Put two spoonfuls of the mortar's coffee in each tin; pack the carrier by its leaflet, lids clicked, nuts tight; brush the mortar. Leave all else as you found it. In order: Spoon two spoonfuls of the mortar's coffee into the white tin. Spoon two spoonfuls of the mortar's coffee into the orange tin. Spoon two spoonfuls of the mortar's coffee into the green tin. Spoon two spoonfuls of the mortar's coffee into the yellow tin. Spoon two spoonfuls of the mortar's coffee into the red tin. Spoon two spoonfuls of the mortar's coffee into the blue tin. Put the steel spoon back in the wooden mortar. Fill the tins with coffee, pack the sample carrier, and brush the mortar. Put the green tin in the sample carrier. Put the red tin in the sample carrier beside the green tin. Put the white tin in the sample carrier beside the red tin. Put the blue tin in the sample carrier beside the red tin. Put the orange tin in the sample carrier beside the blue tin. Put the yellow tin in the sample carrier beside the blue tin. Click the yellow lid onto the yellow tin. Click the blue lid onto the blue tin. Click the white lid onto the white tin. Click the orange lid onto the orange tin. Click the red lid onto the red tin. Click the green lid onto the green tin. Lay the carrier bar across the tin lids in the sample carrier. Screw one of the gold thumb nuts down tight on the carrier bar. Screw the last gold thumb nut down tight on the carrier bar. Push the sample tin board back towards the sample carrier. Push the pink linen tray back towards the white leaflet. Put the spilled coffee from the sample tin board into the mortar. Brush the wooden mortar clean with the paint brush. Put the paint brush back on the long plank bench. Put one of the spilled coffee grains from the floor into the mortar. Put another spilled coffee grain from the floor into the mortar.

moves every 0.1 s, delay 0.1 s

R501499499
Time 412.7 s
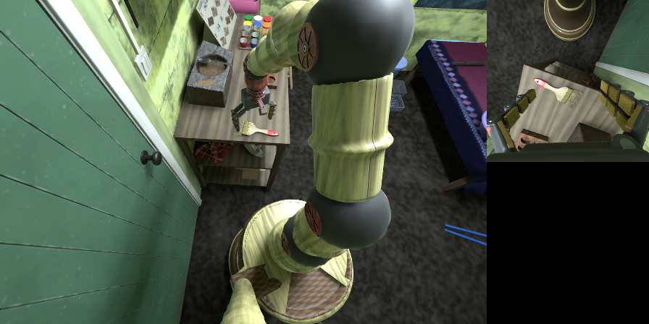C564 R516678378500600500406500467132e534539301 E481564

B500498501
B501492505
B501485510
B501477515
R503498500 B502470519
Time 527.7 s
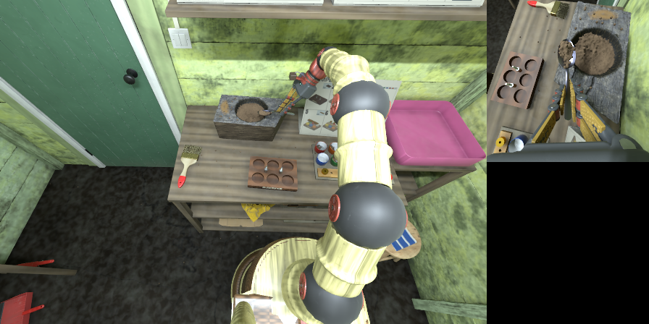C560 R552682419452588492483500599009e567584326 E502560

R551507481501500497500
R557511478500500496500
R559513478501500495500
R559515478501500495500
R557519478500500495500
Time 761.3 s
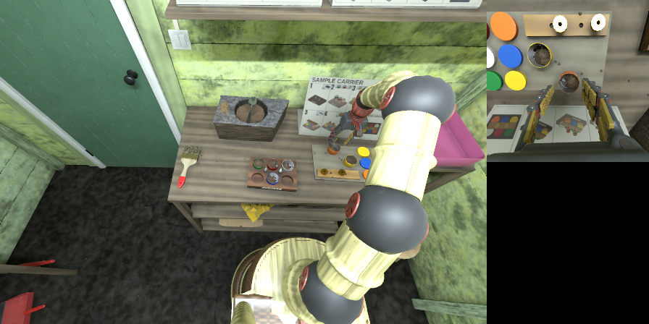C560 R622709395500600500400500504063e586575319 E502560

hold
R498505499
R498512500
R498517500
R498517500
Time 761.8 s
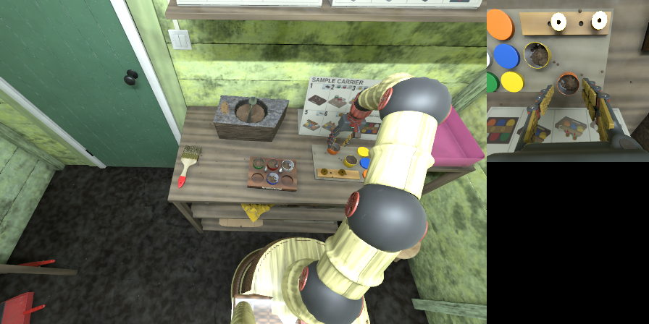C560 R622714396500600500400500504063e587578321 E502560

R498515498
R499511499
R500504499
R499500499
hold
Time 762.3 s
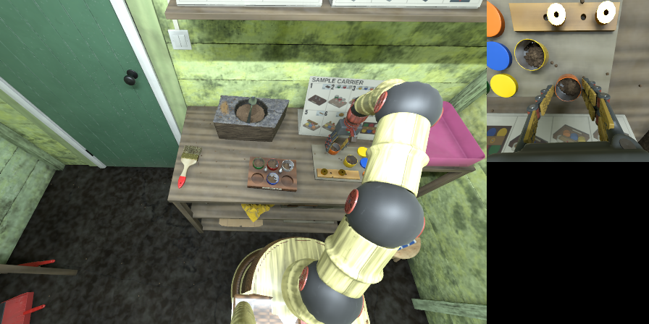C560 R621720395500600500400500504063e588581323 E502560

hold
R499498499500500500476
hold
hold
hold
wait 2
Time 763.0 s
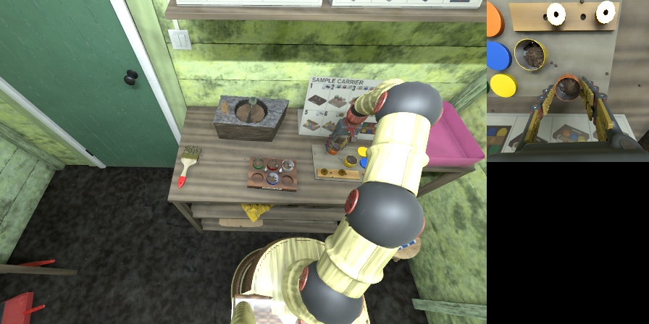C560 R621720395500600500400500504055e588581323 E502560

hold
hold
hold
hold
R499497499
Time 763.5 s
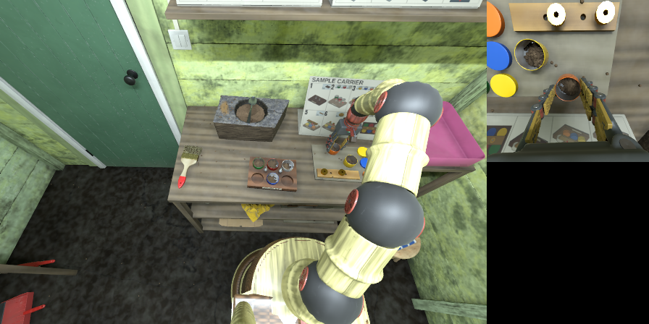C560 R621720395500600500400500504053e588581323 E502560

R499490499
R498481498
R493473494500497500500
R484473488500494500500
R467481477500488500500
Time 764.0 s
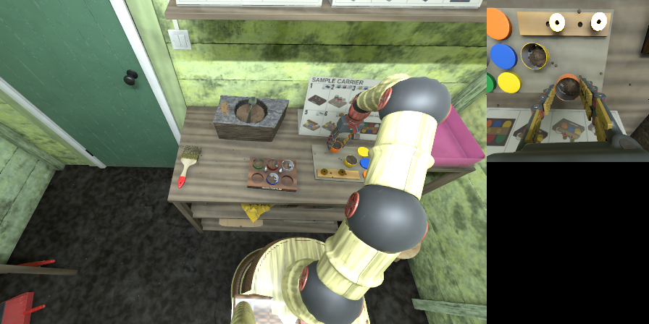C560 R619712394500600500400500501053e586577320 E502560

R452492467499483500500
R446497462499481500500
R446497462499480500500
R446497462499480501500
R446498462499480501500
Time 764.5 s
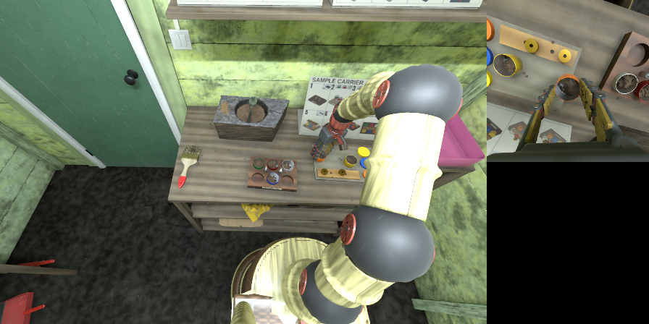C560 R594709376501600500405501468053e573563309 E502560

R447498462500480501500
R447498462500480501500
R449497463499481501500
R454497467499483501500
R466498476499487501500
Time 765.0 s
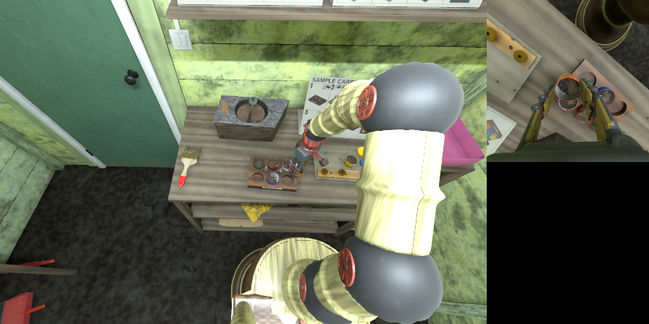C560 R563708356501600501425501434053e557552295 E502560

R479499484499492501500
R491499493499496502500
hold
hold
hold
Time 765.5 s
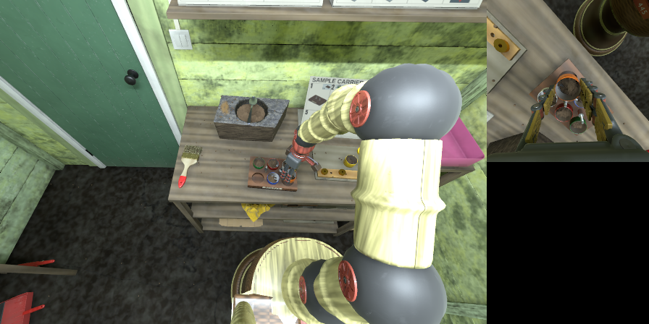C560 R557708352500600500431499428053e554551294 E502560

hold
hold
hold
R502498499
hold
hold
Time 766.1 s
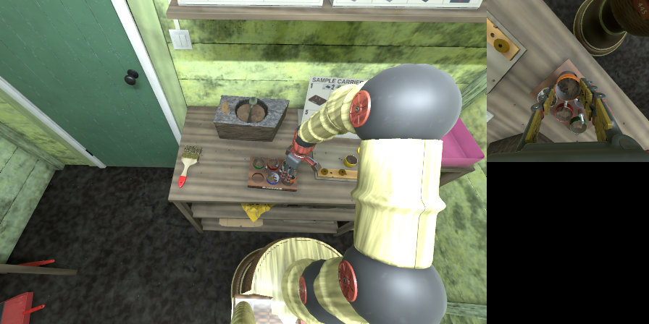C560 R557708352500600500430500428053e555551293 E502560

hold
R500505499
R500511499
R501514499499500500500
R501513500
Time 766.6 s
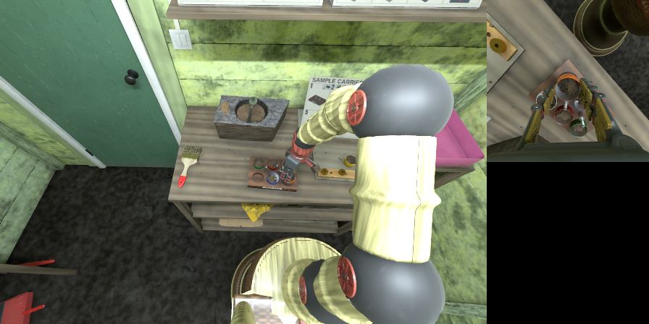C560 R557712352500600499430499428053e555554297 E502560

R501512500
R501512498
R501510498
R500509499
hold
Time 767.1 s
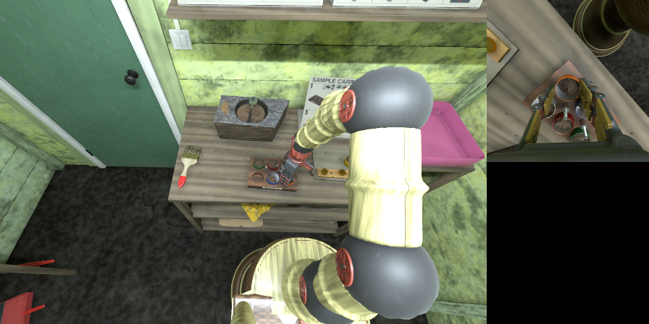C560 R557719352500600499430499428053e555558302 E502560

R501500499
hold
hold
R501499499500500500510
hold
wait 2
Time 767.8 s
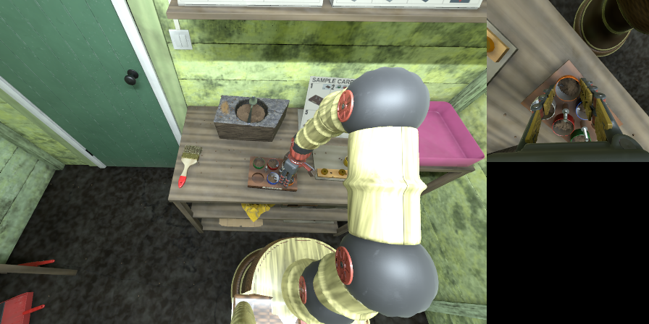C560 R557719352500600499430499428054e555558302 E502560

hold
hold
R501494499
R501487499
R505481501
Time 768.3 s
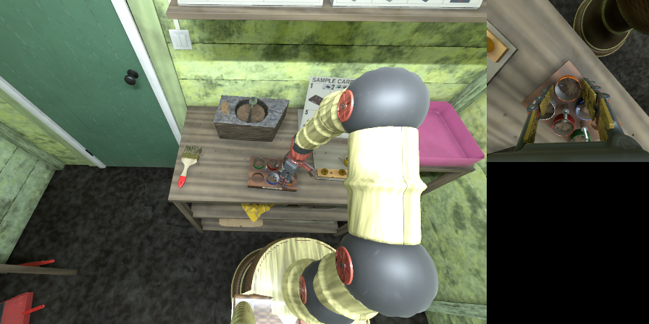C560 R557719351500600499430499428064e555558301 E502560

R513479503
R528483507
R545491513
R556497517
R558498518
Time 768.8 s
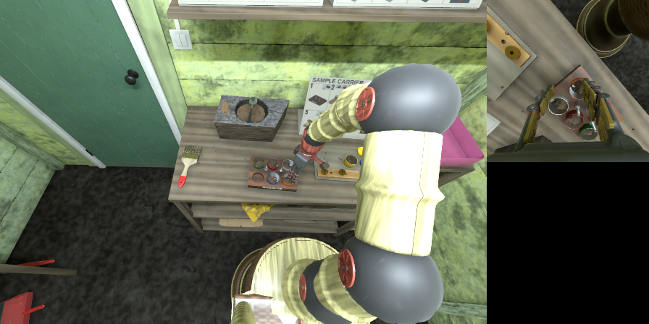C560 R572711357499600499431499428064e564555300 E502560

R558497517
R557497517
R557498517501501498500
R557498518
R557498518501500499500
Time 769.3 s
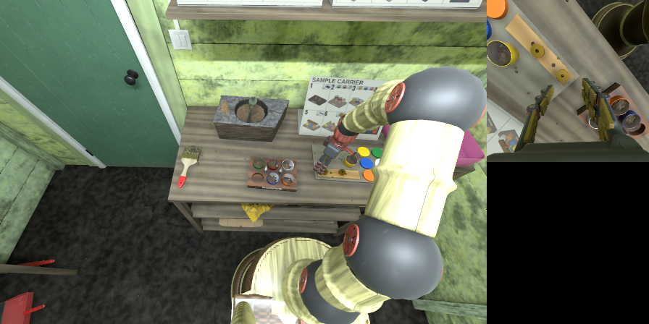C560 R603710366499600499430499429064e579561305 E502560

R558498518
R555498516
R551497515
R541497512
R527497509
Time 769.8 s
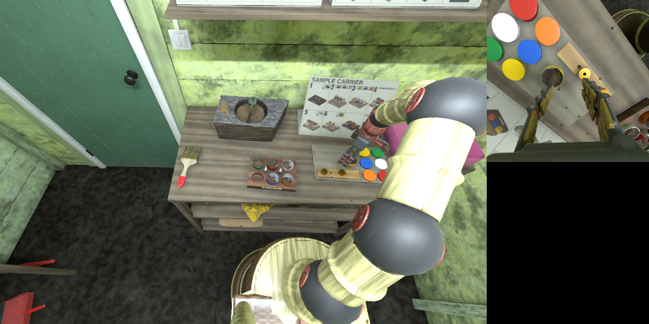C560 R632710374499600499430499428064e593570309 E502560

R513498504
R504498501
hold
hold
hold
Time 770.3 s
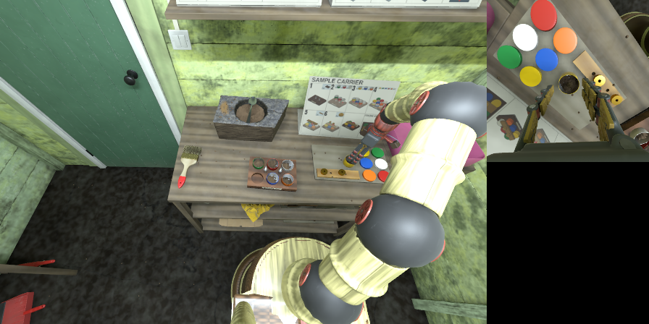C560 R638710376500600500430499428064e595571310 E502560

hold
hold
R497498499
hold
hold
hold
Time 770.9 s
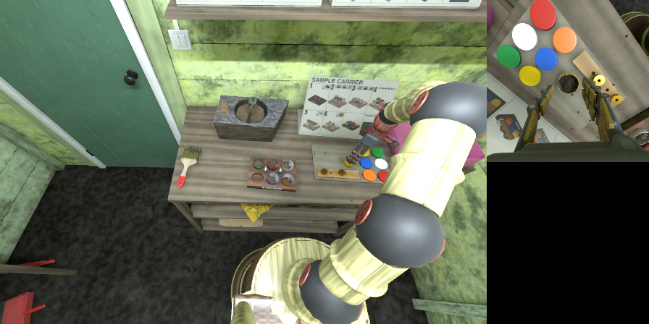C560 R638710376500600500430500428064e594571310 E502560

R499504500
R498511500
R498516500
R498517500
R499515499
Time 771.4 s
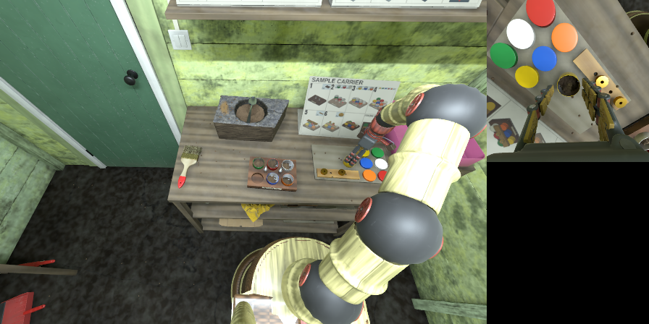C560 R637717377500600499430499428064e596575312 E502560

R499511499
R499505498
hold
hold
R499498499
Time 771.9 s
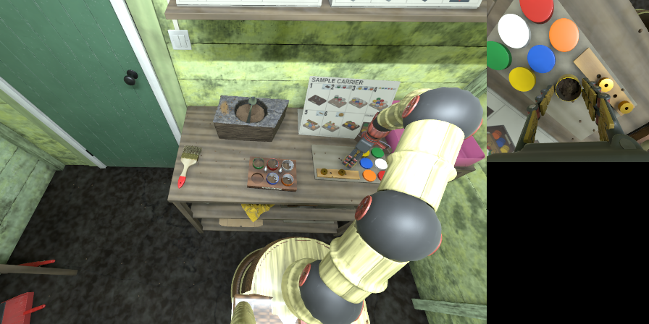C560 R637720377500600500430500428064e596577313 E502560

R499499499500500500476
hold
hold
hold
hold
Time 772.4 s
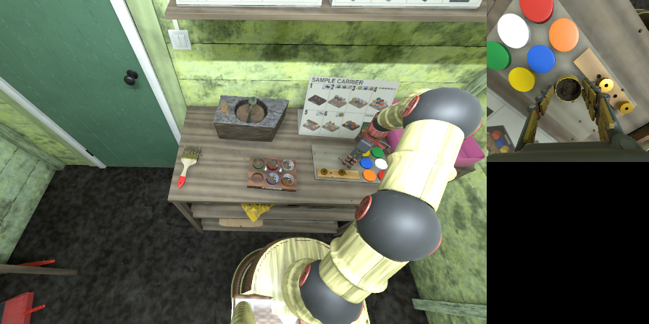C560 R637720377500600500430499428060e596577313 E502560

hold
hold
hold
hold
hold
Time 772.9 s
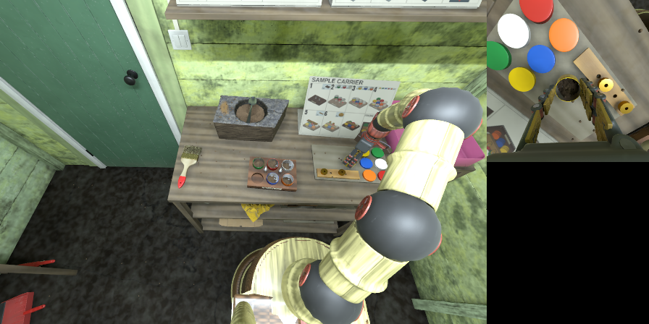C560 R637720377500600500430500428054e596577313 E502560

R499497499
R499490499
R499482499
R495474498501498499500
R486471494500496500500
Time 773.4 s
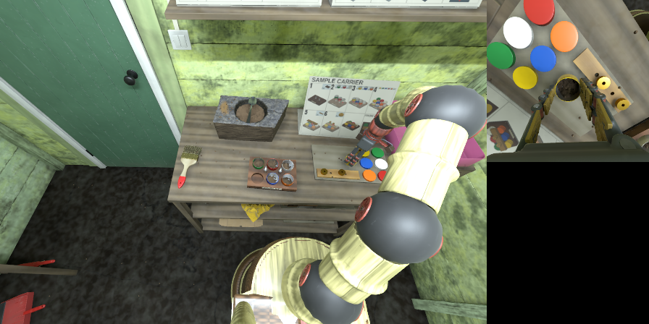C560 R636714376500600500431500428053e594573311 E502560

R468476488500492500500
R451485481499487500500
R442489478499485500500
R442489478500485501500
R443490477500484501500
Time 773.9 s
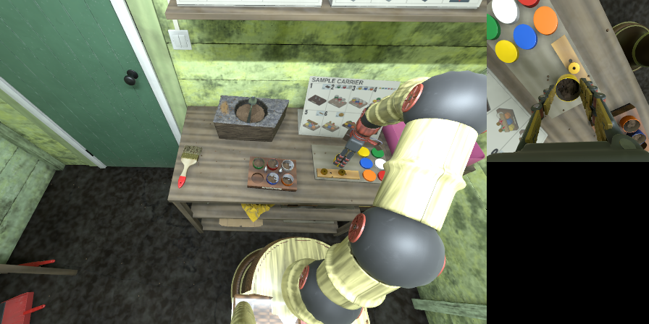C560 R612705368501600501449501414053e580559302 E502560

R443490478499484501500
R442490478499484501500
R443490478499485501500
R443490477500485501500
R443489478500484501500
